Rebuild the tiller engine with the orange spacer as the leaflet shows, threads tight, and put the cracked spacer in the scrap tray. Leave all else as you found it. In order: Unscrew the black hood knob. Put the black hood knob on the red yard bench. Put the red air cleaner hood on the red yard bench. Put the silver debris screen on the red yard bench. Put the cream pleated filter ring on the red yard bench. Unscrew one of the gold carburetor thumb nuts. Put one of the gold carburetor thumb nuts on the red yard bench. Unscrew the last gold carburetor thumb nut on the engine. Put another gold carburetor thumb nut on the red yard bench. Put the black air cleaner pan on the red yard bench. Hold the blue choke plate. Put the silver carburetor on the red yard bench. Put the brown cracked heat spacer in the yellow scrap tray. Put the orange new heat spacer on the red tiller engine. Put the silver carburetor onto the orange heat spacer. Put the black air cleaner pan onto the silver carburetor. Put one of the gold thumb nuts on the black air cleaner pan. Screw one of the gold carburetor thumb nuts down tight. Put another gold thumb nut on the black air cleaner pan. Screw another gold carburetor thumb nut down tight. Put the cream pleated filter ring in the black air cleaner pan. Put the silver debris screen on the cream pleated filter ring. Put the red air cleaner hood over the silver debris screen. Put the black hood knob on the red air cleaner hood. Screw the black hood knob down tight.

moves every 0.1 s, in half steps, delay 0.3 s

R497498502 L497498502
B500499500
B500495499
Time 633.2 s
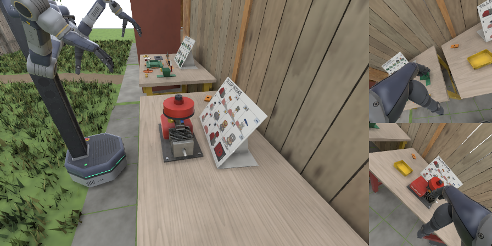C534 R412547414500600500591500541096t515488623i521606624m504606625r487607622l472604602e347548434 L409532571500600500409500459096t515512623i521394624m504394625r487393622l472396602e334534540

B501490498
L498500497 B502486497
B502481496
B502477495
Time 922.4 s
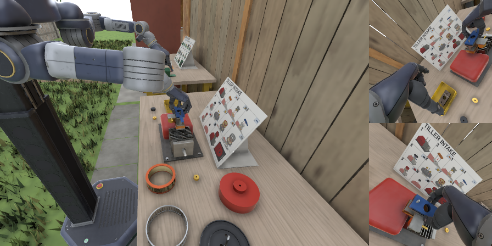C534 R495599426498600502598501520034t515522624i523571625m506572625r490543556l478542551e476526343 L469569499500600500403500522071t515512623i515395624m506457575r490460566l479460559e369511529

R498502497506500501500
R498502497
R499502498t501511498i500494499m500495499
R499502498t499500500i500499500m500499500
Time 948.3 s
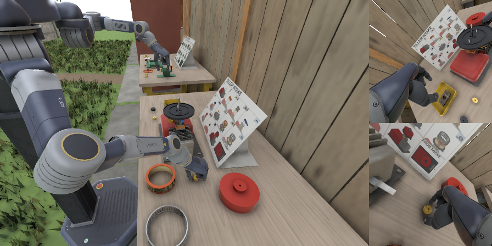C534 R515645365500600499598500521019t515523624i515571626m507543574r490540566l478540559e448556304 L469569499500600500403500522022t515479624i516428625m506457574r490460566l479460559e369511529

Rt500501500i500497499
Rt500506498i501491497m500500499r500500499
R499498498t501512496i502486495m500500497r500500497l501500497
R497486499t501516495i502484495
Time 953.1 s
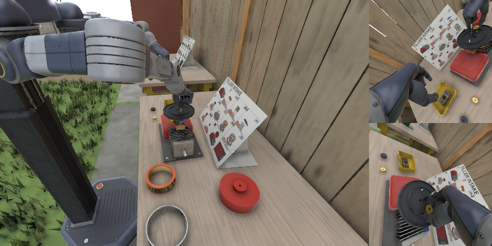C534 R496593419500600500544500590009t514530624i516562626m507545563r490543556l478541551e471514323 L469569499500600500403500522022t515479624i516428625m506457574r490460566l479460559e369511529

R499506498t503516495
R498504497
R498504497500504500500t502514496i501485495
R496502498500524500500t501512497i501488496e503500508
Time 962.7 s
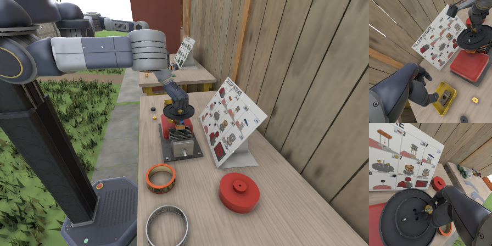C534 R496595419500600500579500438008t514530624i516563625m506544564r490541557l478541552e477519360 L469569499500600500403500522022t515479624i516428625m506457574r490460566l479460559e369511529

Rr500502499
hold
hold
hold
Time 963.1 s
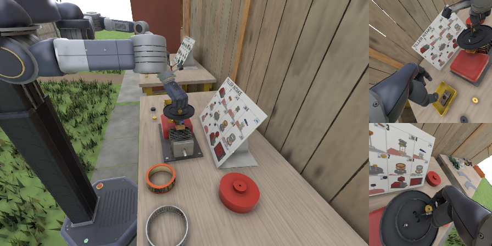C534 R496595419500600500571500429009t514530624i516563625m506545562r490542556l478542551e476522364 L469569499500600500403500522022t515479624i516428625m506457574r490460566l479460559e369511529

R500496496
hold
R501498497
hold
Ri502487496
Rt502507498i501494498
R500498496500496500500t500499500i500501500
R500496496500478500500t500498500i500502500e502484484
R499498498500452500500t500498500i500503500
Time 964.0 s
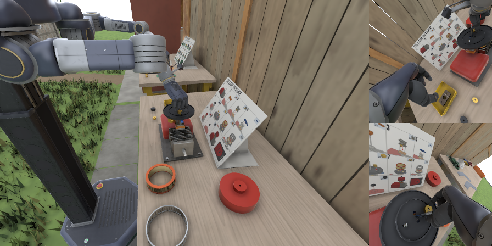C534 R496595419500600500571500430009t514530624i516563625m506545562r490543556l478542551e476522364 L468569499500600500403500522022t515479624i516428625m506457574r490460566l479460559e369511529

R499500498500424500500t500499500e504474447
R498500497500400500500i500501500e502466418
R498498497502386499500e495464403
R495498496501382502500
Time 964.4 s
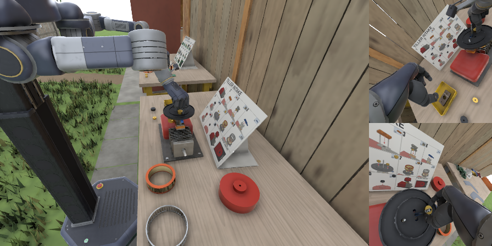C534 R496594419500600500587500450014t514526624i516565625m506545562r490543556l478542551e477519360 L469569499500600500403500522022t515479624i516428625m506457574r490460566l479460559e369511529

R495498496501390502500t500499500i500501500m500499503r500499502l500499501e482476405
R497498499503404501500i499502500m500499506r500498504l500499504e480470432
R496500500503414501500t500502500i499500501m500499511r500497510l501498509
R497498499503430501500t501505500i500502500e486466478
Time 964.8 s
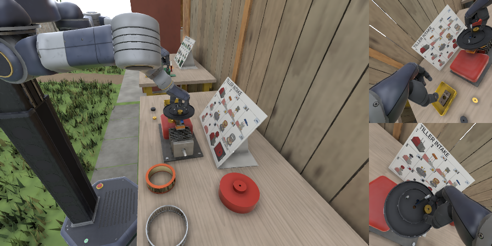C534 R496594419499600499595501532014t514526624i516566625m506545562r490543556l478542551e476512340 L469569499500600500403500522022t515479624i516428625m506457574r490460566l479460559e369511529

R499496498503446501500i500502500e491458504
R500496500503456501500t500501500i500497500l500500501
R500498500502472499500t501504499i501491499m500500499r500501499l500500499
R499500498502506499500t501510497i502486497m500500497r500500497l500500497e501512494
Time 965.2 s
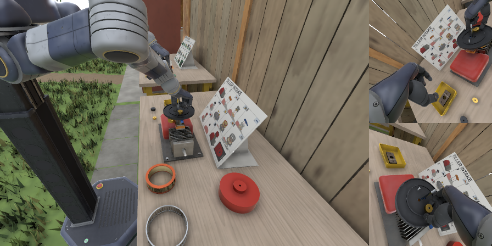C534 R496594419500600499561501579012t515529624i515569625m506543573r490540566l479539559e472505330 L469569499500600500403500522022t515479624i516428625m506457574r490460566l479460559e369511529

R496500498500532500500t501515495i502484495m500500497l501500497e505526497
R496498498500544500500m500500497r500500497
R498498497500560500500t502514496i502484495m500500497r500500497l501501498
R499498498500574500500t503511497i502487496m500500497r500500497l500500498
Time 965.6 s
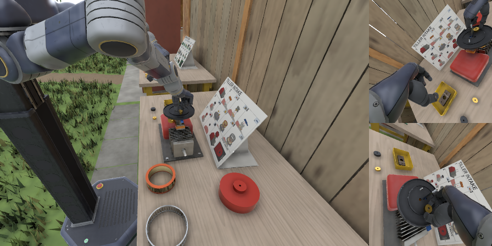C534 R496594419500600500554500584008t515530624i516565625m506543572r490540564l479539558e471502330 L469569499500600500403500522022t515479624i516428625m506457574r490460566l479460559e369511529

R499498498500586500500t502509498i501489497m500500497r500500497l500500498e519532555
R499498498500600500500t501505499i500494499m500500497r500500497l500500498
R501498497499612498500t502507498i501493498m500500497l500501498e518526598
R499498498499618498500t502510497i501492498m500500497r500501498l500501498
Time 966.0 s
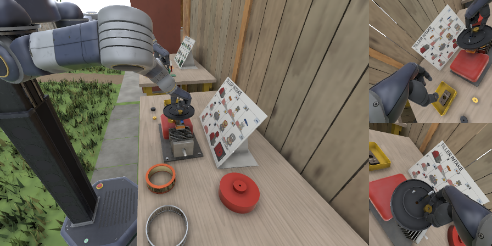C534 R496594419499600500587501549008t515531624i516564625m506543568r491540561l479540555e473510332 L468569499500600500403500522022t515479624i516428625m506457574r490460566l479460559e369511529

R499498498499614498500t502508498i501494498m500500499l500500499e503536605
R499498498498598501500t501503500i500499500m500500501r500500501l500499501
R499498498498568501500t501500500i500502500m500500502
R499500498500508500500t501499500i499504500e499498510 Le504502500
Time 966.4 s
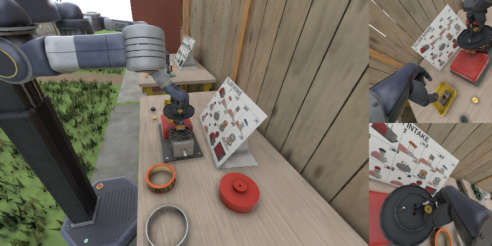C534 R496594419500600501595500468009t514529624i516563625m507543564r491541558l479541553e477517350 L468569499500600500403500522022t515479624i516428625m506457574r490460566l479460559e369511529

R501500497500450500500t501497500i499504500e503476465
R500498496500410500500i500502500
R498498497500390500500e499466406
R498500497500382500500e491460397
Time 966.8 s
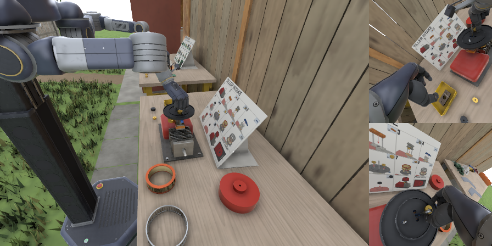C534 R496594419500600500582500443012t514527624i515566625m507543566r491540559l478539554e477521361 L469569499500600500403500522022t515479624i516428625m506457574r490460566l479460559e369511529

R496500498500384500500
R496498498500396500500t501499500i500501501m500500504r500500502l500500502e481474415
R496498498501408502500m500500506l501499503
R499498498501420502500t501505500i500496500m500500507r499500507l500500505e483462463
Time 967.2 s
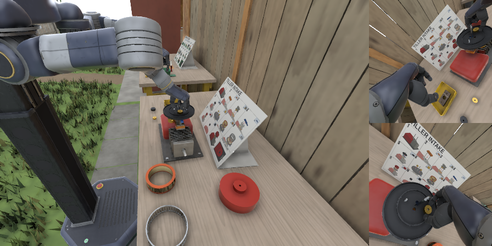C534 R496594419500600499598500521015t514525624i515567625m507543566r491540559l478539554e476514343 L469569499500600500403500522022t515479624i516428625m506457574r490460566l479460559e369511529

R499500498503438501500i500494500l500500504e488458493
R500498500503452501500i500499500
R500496500503460501500i500496499r500500501e496484500
R499496498502490499500t500506498i501490497m500500498r500500498l501500498e498492501
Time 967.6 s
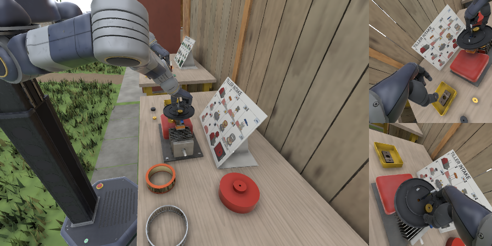C534 R496595419500600499564501577013t515527624i515567626m507543573r490540564l479539558e472507330 L469569499500600500403500522022t515479624i516428625m506457574r490460566l479460559e369511529

R498498497502524499500t501513496i502485495m500500497r500500497
R496500498500538500500t501514495i502484495m500500497r500500497l501500497
R496500498500550500500t502514496i503483495m500500497r500500497
R499498498500568500500m500500497r500500497l501500498
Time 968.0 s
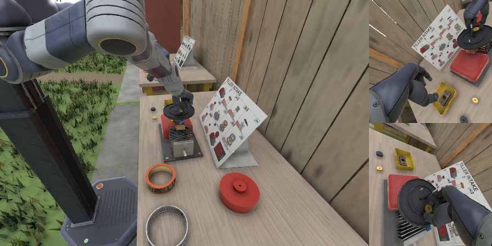C534 R496594419500600500551500586008t515531624i515565625m507543573r490540565l479539558e471502330 L469569499500600500403500522022t515479624i516428625m506457574r490460566l479460559e369511529

R499498498500580500500m500500497r500500497l501501498
R499498498500594500500m500500497r500500497l500500498e519532564
R499498498499608498500m500500497l500500498e520526590
R499498498499616498500t503515495m500500497r500501497l500500498e514530607
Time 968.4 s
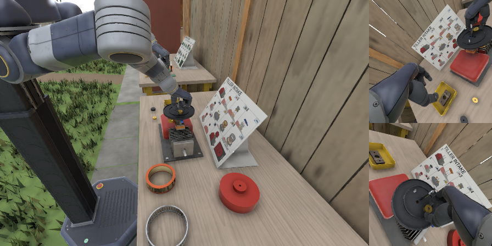C534 R496594419499600500583501556007t515531624i516564625m507543569r490540561l479539555e473506332 L469569499500600500403500522022t515479624i516428625m506457574r490460566l479460559e369511529

R499498498499618498500
R499498498499608498500t503517495i501486496m500501498l500501499e500540593
R499498498497590499500
R499498498498558501500t504517495r500501499l500501499
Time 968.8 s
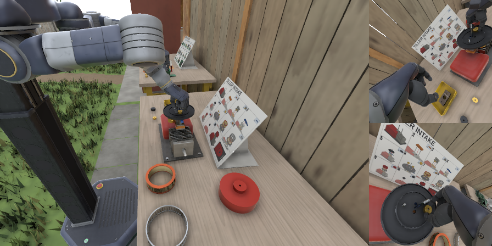C534 R496594419500600501598501479008t514530624i516563625m507543565r490540558l479540553e477513349 L468569499500600500403500522022t515479624i516428625m506457574r490460566l479460559e369511529

R500498496500524500500t504515496i502488496m500501499l500501499
R500498496500506500500t504513496i502489496r500501499
Rt504511497i502491497r499501499
Rt503511497i501492497
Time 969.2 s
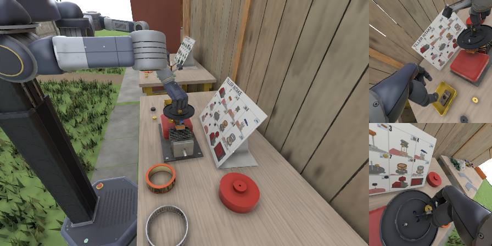C534 R496594419500600500572500430008t514530624i515563625m507544563r490541557l478541552e476520363 L469569499500600500403500522022t515479624i516428625m506457574r490460566l479460559e369510529

R501498497500498500500t501505499i500496499
R501498497500496500500t499500500i499500500r501499500e499494503
R501498497500478500500t500499500i500501500e501484487
R499498498500452500500t500498500i500503500
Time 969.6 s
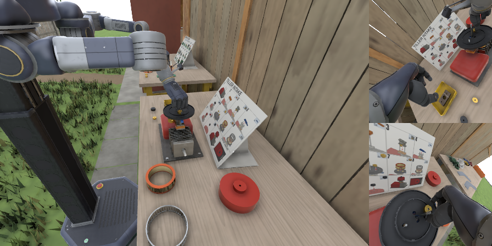C534 R496594419500600500571500430009t515530624i516563625m507545563r490542556l478541551e476520364 L468569499500600500403500522022t515479624i516428625m506457574r490460566l479460559e369510529

R501498497500426500500t500497500i500504500e504474450
R500500496500400500500
R497500495502386499500t500498499e495466403
R495500496503382501500
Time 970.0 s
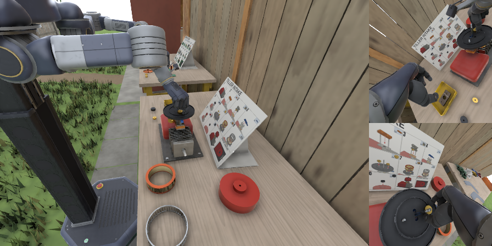C534 R496594419500600500587500450014t515526624i515565625m507545563r491541556l478541551e477518360 L469569499500600500403500522022t515479624i516428625m506457574r490460566l479460559e369511529

R496498498501390502500i500501500m500499505r500499504l500499504e482472405
R497498499502404499500t500500501m500498507l500499503e481470434
R496500500503414501500t500501501i500498500m499499510r499500509l501498508
R497498499501430502500t500504500i500496500m499500507r499500507e486464478
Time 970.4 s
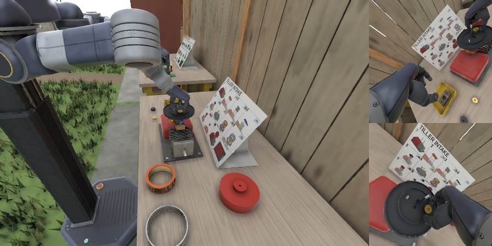C534 R496595419499600499595501532017t515524624i515568625m507545563r491541556l478541551e476511341 L469569499500600500403500522022t515479624i516428625m506457574r490460566l479460559e369511529

R499496498503448501500t501505500i500496500e489456505
R499498498503460501500t500505500i500501500l500500501
R500498500502470499500t500499500i500499500
R499498498502498499500t501503499i501494499r500500499l500500499e501508494
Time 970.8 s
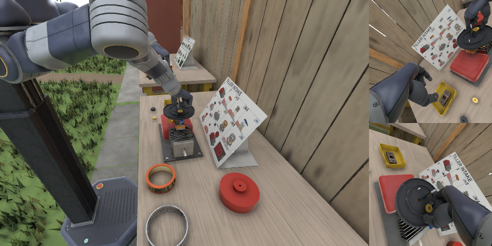C534 R496595419500600499561501579014t515526624i515567625m506543573r490540566l479539559e472503331 L469569499500600500403500522022t515479624i516428625m506457574r490460566l479460559e369511529

R498498497500526500500t501510497i502487497m500500497r500500497l500500497e503512498
R496500498500538500500t501516495i502482494l501500497e506530491
R494502499500552500500t501510497i501487496m500500497r500500497e511568488
R496500498500574500500t502511497i502486496m500500497r500500497l501501497
